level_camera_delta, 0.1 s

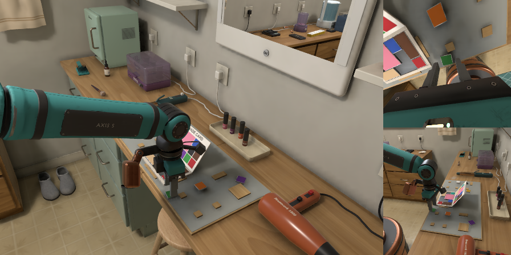R -44 620 650, 0 100 0, 38 0 -93, 39. Base. Camera 663, 2 53 85, 100 -3 0

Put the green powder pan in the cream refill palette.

R501505501 B500500500
